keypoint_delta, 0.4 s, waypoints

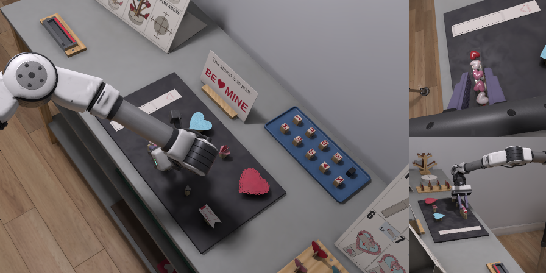R -28 973 631, -40 73 56, 82 1 58, 24. Base. Camera 1040, 7 82 57, 100 -9 0

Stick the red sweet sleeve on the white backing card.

R467482509539501533542501508
